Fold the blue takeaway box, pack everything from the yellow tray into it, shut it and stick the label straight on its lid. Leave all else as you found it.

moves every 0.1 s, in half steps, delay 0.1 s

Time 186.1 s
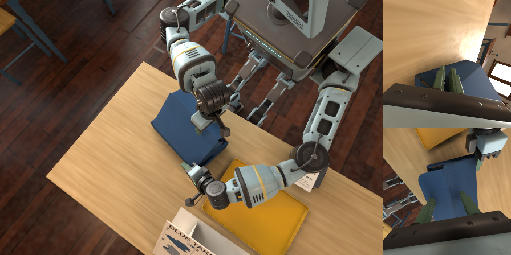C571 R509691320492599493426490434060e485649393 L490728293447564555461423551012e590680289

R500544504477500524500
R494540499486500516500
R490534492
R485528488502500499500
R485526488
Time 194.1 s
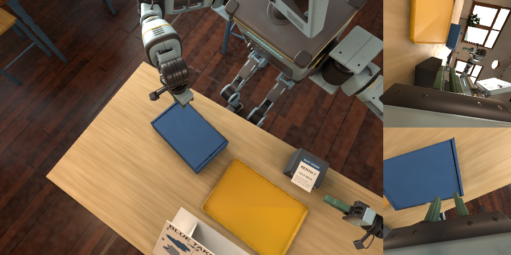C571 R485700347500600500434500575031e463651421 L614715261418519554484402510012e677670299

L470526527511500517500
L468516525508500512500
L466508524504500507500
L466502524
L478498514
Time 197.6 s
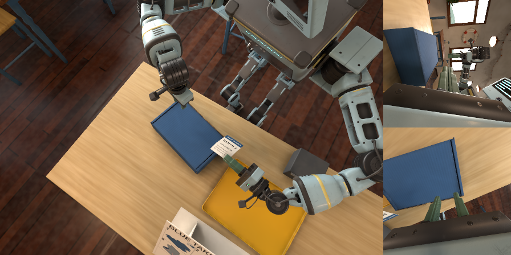C571 R485700347500600500434500575031e463651421 L524699296428504570517404523000e636675282

L367508537501508497500
R500500500 L376506536500508500500e369506517
L421506525
hold
hold
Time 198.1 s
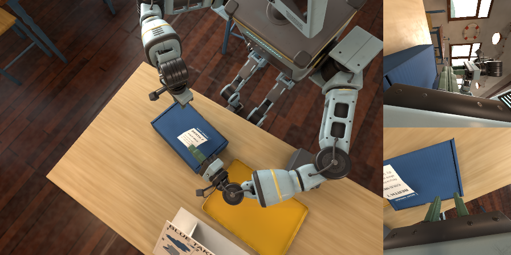C571 R484700348500600500434500575031e463651421 L496700305433504574518404521000e604677284

hold
hold
hold
R527506476 L510522512501498502500
R554514451500498500500 L518544521500494504500
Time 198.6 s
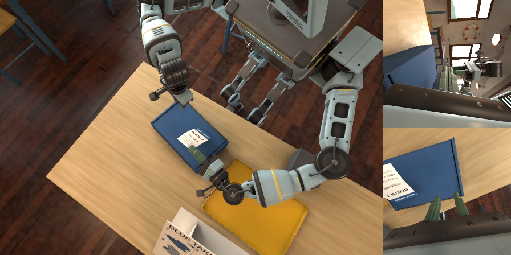C571 R485700347500600500434500575031e463651421 L496701305433504574518404522000e605677284

R568518440 L511548514499496506500
R563520443500498500500 L497536499498498504500
R558530446500498500500e541510441 L491528496497500502500
R553540449e541510445 L492524495495500503500
R546554457 L498518497496500505500
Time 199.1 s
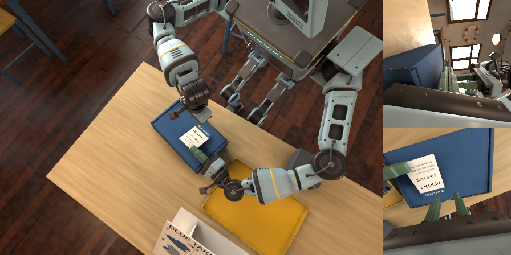C571 R501706332500600500432500574031e473653404 L497711307431503572521405524000e606684284

R535566466 L499514498
R519554481 L497504499498500501500
R506538494
R498518501 L500500500
hold
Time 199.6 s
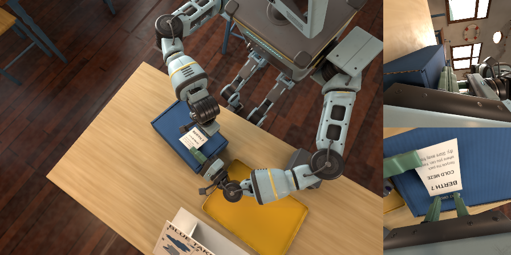C571 R508718325500600500432500574031e479660396 L497713307431503572523406526000e605686285

hold
L495496496502500499510
L488488489502500496509
L477486475504500491500
L469490458506498487500
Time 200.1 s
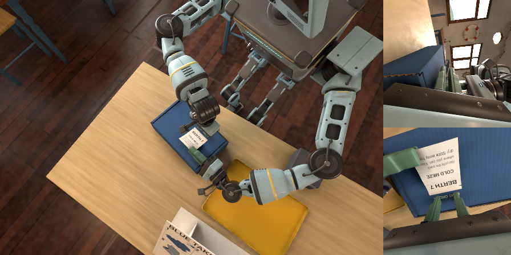C571 R507718325499600500433500574031e479660396 L495712306431503572521405524008e604685285

R495508496 L466502443508496476500
R488508489 L470522446508496464500
R476508477 L487546461506496458500
R467508471 L506564480505496456500
R461506465 L512558492502498470500
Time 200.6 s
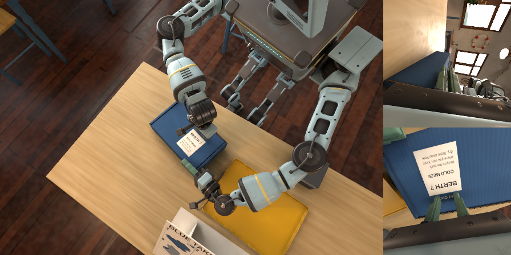C571 R505718323500600500432500574031e480660395 L489715294432517571494402518005e591682289

R457506459 L513554494
R457506454 L513552494496500490500
R455506453498498501500e528500480
R459506458
R463506460
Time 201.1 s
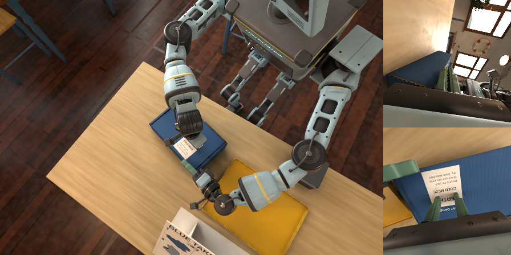C571 R494718314500600500432500573031e486662390 L489716294432519570487402514003e590681290

R476506473
hold
hold
hold
R498492497 L511526495496502493500
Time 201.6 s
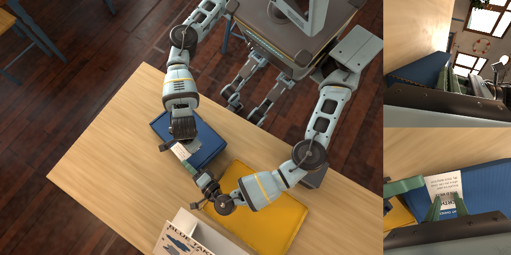C571 R491718310500600500432500573031e491662386 L489716294432519570487402514003e590681290

R494478502 L508502495499502498500
R472472523 L509490485502502503500
R449478547 L511482472505502508500
R437496557e435488558 L501488468509502511500
R438514556 L493504474512502511500
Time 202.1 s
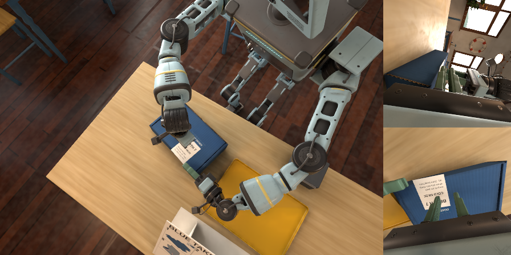C571 R483713317499600500432500573031e484660392 L490713290431513572491401509008e591681289

R458524539 L496520486509500511500
R483526518 L500530500507500507500
R498516504 L502520503505500504500
hold
R498502501
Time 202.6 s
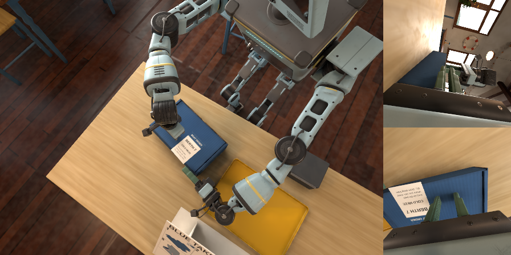C571 R476718324500600500432500573031e475661400 L490717288431503573498400502008e581690297

hold
hold
hold
L501502502
hold
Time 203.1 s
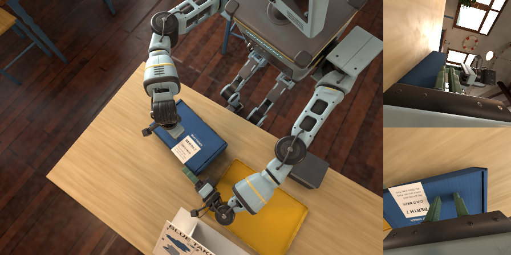C571 R476718324500600500432500573031e475661400 L489717288431503573497400502008e581690297

hold
hold
L500500507500500500514
L501502516
L495502522
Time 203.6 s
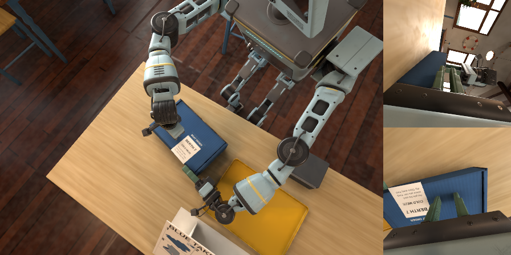C571 R476718324500600500432500573031e475661400 L490717289431503573498400502020e582689296

L486502526
L480502525
L481502522
L489502512
hold
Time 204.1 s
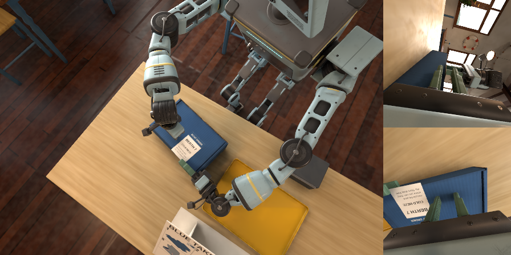C571 R476718324500600500432500573031e475661400 L486718295431503573498400502022e584689295

hold
L500500500500500500478
hold
hold
hold
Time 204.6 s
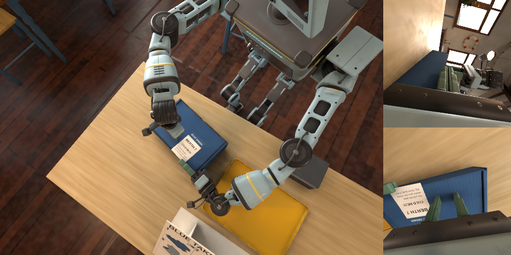C571 R476718324500600500432500573031e475661400 L486718295431504573497400503000e584689295

hold
L497494499498500504500
L497488499494500506500
L499480498494500509500
L500476500494500509500
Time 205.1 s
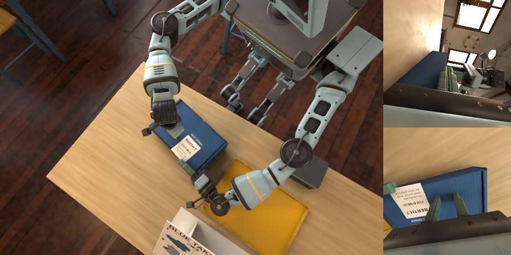C571 R476718324500600500432500573031e475661400 L486717295431504573500400506000e584688294

L501474502493500512500
L504472502493500512500
L504476502
L501484502
hold
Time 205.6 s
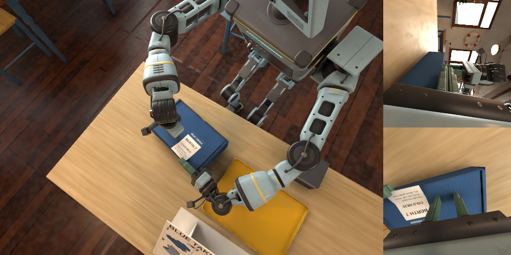C571 R476716324500600499432501573031e475660401 L486712296431505572507401514001e588685292

hold
L500494500
hold
L499494498508500502500
hold
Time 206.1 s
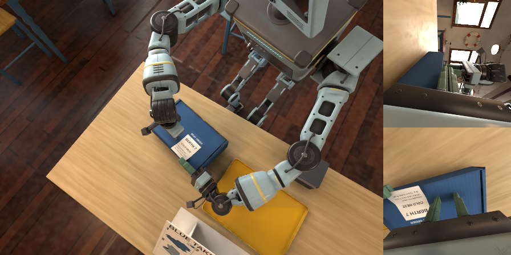C571 R476716324500600499432501573031e474660401 L486712296431505572507401514001e588685291

L499492498506500501500
hold
hold
hold
L502494499494500513500
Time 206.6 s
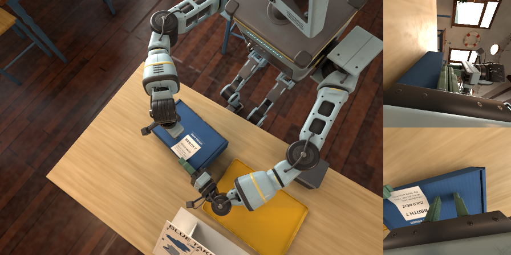C571 R476716323500600499432501573031e475660401 L486712296431504572507401513001e588685292

L503490501485500524500
L504488502479500527500
L508486505479500527500e520494490
L511484510481498526500
L515484512485500521500
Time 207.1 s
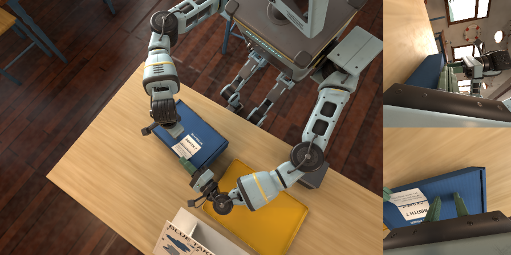C571 R476717323500600499432501573032e474660401 L487710296430504572527409531000e590685290

L517482515491500515500
L516484518496502509500
L512490516
hold
hold
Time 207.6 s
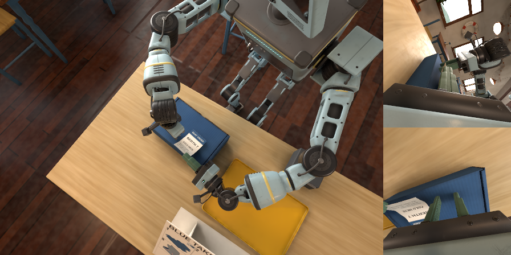C571 R476718324500600500432500573031e474661401 L491706299430502571537415538000e598683287

hold
R502486503500490500500 L510498496500498500500
R511470510500480500500 L516490495500496500500
R532458527500484500500 L523488502499494498500
R552462545 L524492515499494498500
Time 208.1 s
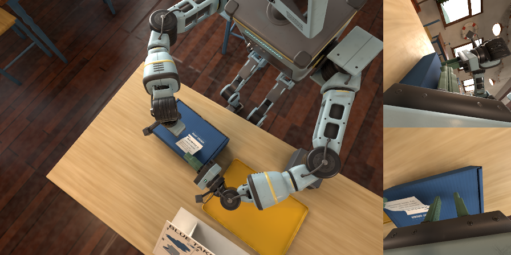C571 R478714325500600500426500567031e474660401 L492705299429501570536415538000e601683286

R571470545e482474528 L525500524500496500500
R589482531 L523508525500496500500
R598496504 L521514522
R591504480 L515516516
R569512468 L507516507
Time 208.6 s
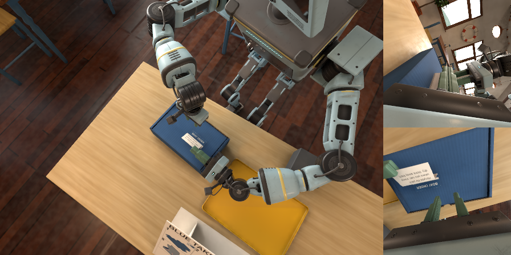C571 R499708331500600499425500566031e472655405 L498704305426501567535415539000e611682283

R541514471 L503514501
R520510483
L499512498
hold
hold
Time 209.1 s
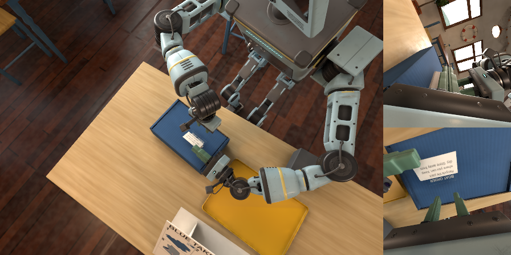C571 R507710326500600500425500566031e478656397 L499705306426501567535415539000e612683283

R504492507 L496498493501500494500
R511482514e495480508 L494484490506500491500
R515476519 L495474492510500486500
R517476520 L498468497514500484500
R515482519 L501472502516500485500
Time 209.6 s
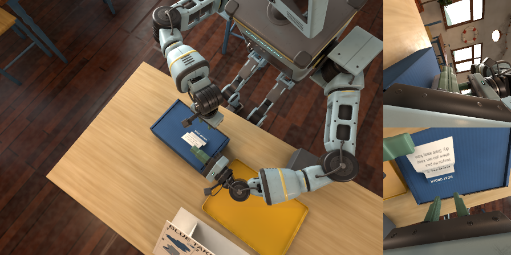C571 R510707329500600500425500566031e478653399 L498701304426502567528410533000e611680283

R510486512 L505480508516500485500
R504492507 L509494511511500488500
R502494503 L509502511507500493500
R501498502 L507504507
hold
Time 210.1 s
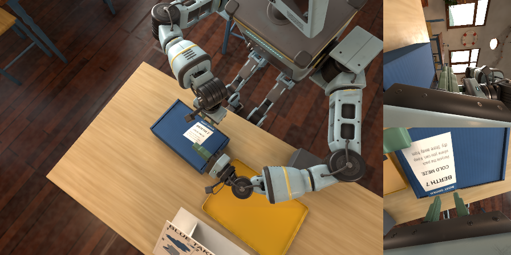C571 R512704332500600499425500566031e477652400 L500698306426502568518404523000e613676282

L500500500499500498500
hold
hold
hold
hold
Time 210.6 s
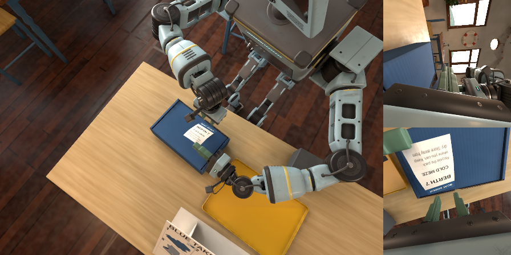C571 R512704332500600500425500566031e477652400 L500698307426503568517404523000e614676282

R502502496 L498512497
R502502492500498500500 L496524493
R499506484 L496534490498498504500
R496510479 L497534488494498506500
R495516477 L497536488491498508500
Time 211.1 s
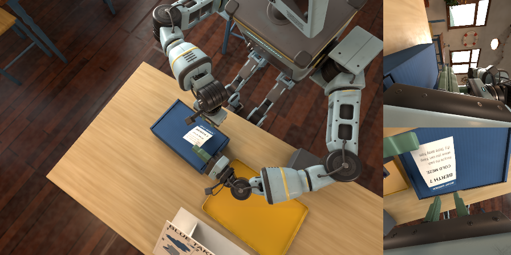C571 R512705329500600500424500565031e478652399 L499704305426503567519405525000e612679282

R492520477 L497532488489498509500
R490526478 L498532489489498509500
R492528479 L498524489491498508500
R494518487 L498514494
L499504498498500501500
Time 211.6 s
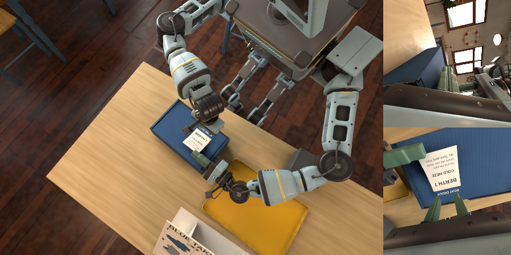C571 R510711324500600500424500565031e481656395 L499711302425503566526409533000e611684284

hold
hold
R496518498
R495534496
R495536496
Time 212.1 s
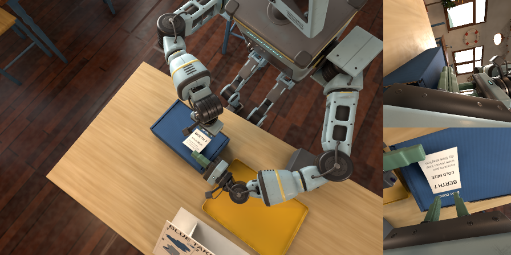C571 R509714323500600500424500565031e481657395 L499711302425503566526409533000e610685284

R497526495
R498520497
R500514500
R500512500
L500502500
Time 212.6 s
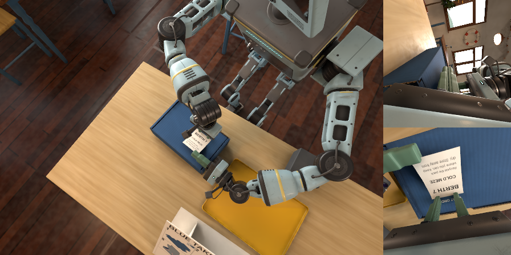C571 R509718323500600499424500565031e481661394 L499711302425503566526409533000e610685284

hold
hold
L500502500500502500514
hold
hold
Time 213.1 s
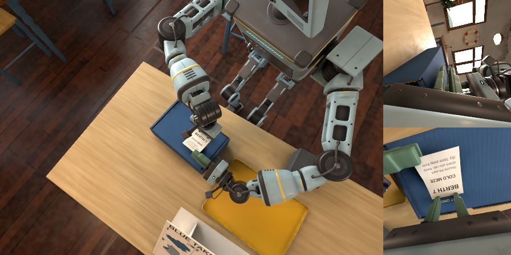C571 R509718323499600499424500565031e481661394 L499712302425503566526409533014e611685284

hold
L496496493
L490488485502500499500
L497480469504498495500
L513480456511500491500
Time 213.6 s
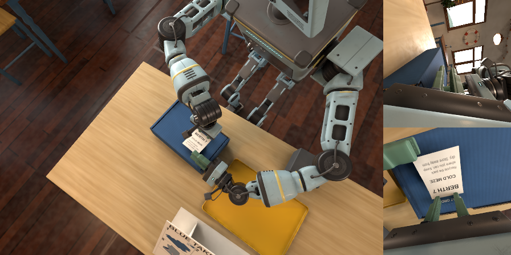C571 R509718322499600499424500565032e481661394 L498710300425503566525409532014e609684284

L532482449514500489500
L546488449513500487500
L541492460511500491500
L520496480
hold
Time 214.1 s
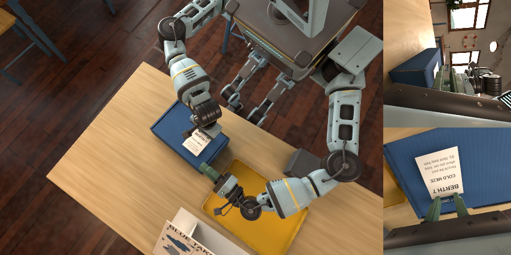C571 R509718322499600499424500565032e481661394 L506706289425503566516404523014e614680282

hold
hold
hold
hold
L499504498
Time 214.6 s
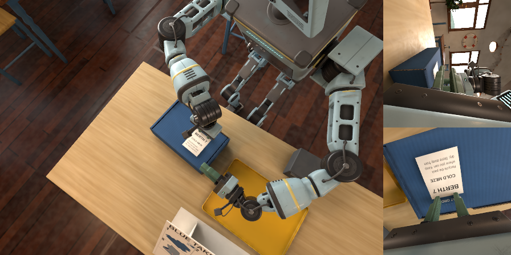C571 R509718322499600499424500565032e481661394 L506706289425503566516404523014e614680282

hold
hold
hold
R496498498e502492499 L515490493501500494536
R493488493 L535480485504500491500e533468493
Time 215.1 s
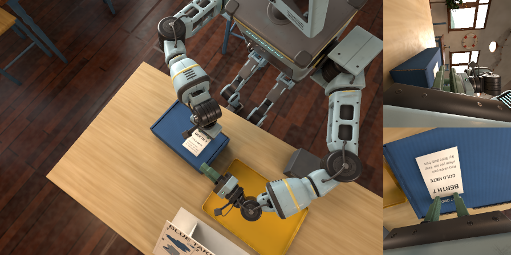C571 R509718322499600500424500565031e481661394 L507706289425503566516404522014e614681283

R482484479 L555468479505498485500
R473490465 L564460478504498481500
R475504468 L561462480504498481500
R483516477 L550470482504498483500
R491518489 L533482488504500488500
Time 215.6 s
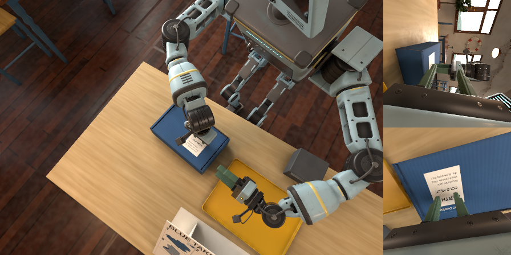C571 R503717316500600500424500565031e484660391 L521697283425512565501402519050e627670281

R498514497 L517490496
R499512498 L506498498503500498500
R499514498 L501500497502500499500
hold
R496510498
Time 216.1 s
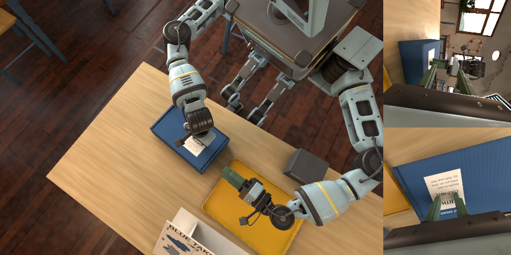C571 R503718316500600500424500565032e485661390 L525695282425514565497401517050e631668281

R495500496
R492488491
R482484476
R474488467
R477502472
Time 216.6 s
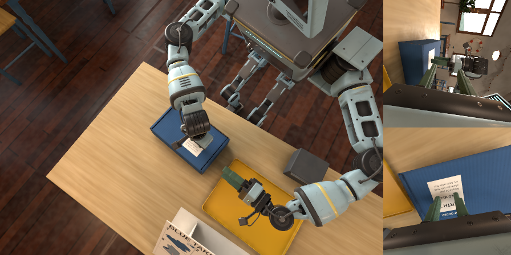C571 R500716312500600500424500565031e487661389 L525695282425514565497401517050e631668281

R486514483
R493518493 L500502500
R498516497
hold
R499512498
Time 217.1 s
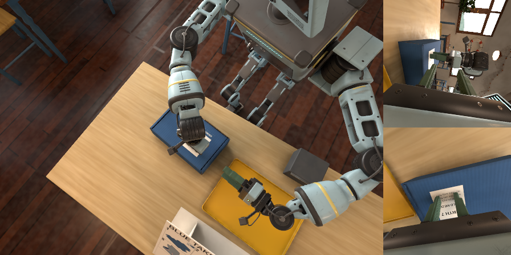C571 R497718309500600500424500565032e491662386 L525695282425514565497401517050e631668281

hold
R498512497
R496512493
R492512491
R490512488
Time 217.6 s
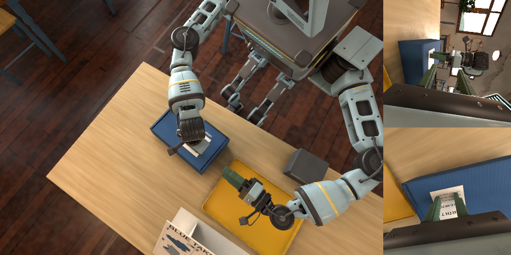C571 R497718309500600500424499565032e492663385 L525695282425514565497401517050e631668281

R490512488
R492512491
hold
hold
hold
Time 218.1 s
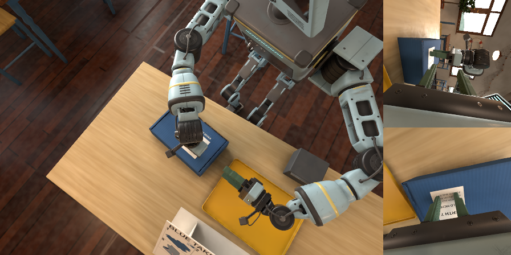C571 R495718307500600501424499565031e495663383 L525695282425514565497401517050e631668281

hold
L498502497
hold
hold
hold
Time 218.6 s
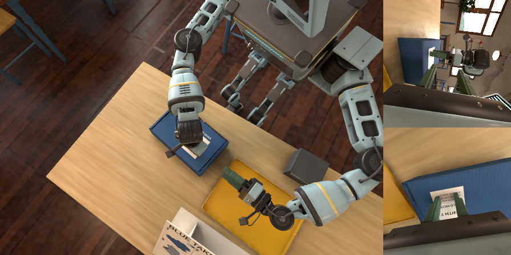C571 R495718307500600501424500565031e495663383 L525695282425514565497401517050e631668281

R497490499498500501538
R498466504e490472506
R496434519
R491416539
R484414560
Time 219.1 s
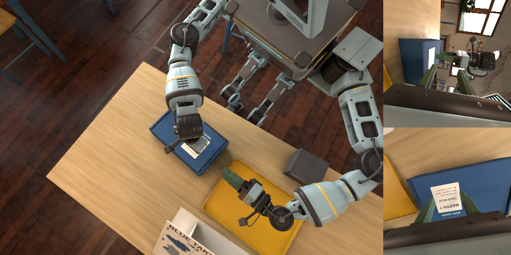C571 R495708310499600500424500565067e492658386 L525696282425514565497401517050e631668281

R477422576502500499500
R474438585e432460576
R470450590
R469462589
R467474578
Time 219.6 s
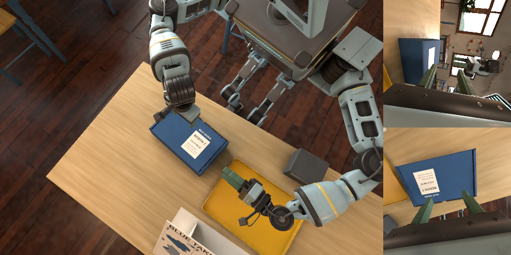C571 R488691331499600499424500565069e475647403 L525696282425514565497401517050e631668281

R473486558
R482492535
R491496515
hold
R500502500
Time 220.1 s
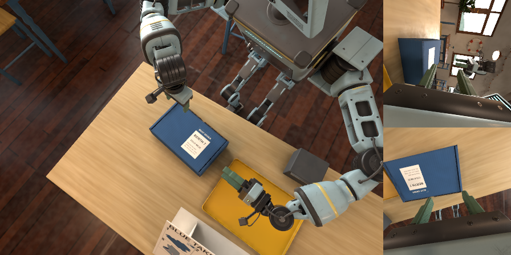C571 R483687342500600500424500565069e467646415 L525696282425514565497401517050e631668281

hold
hold
hold
hold
hold
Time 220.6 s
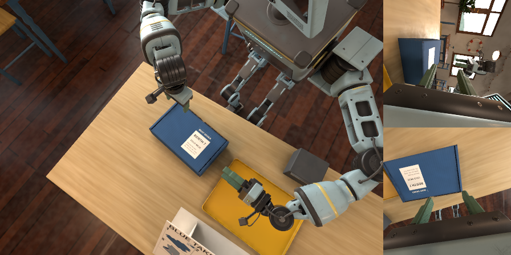C571 R483688342500600500424500565069e467646415 L525696282425514565497401517050e631668281

hold
hold
hold
hold
hold
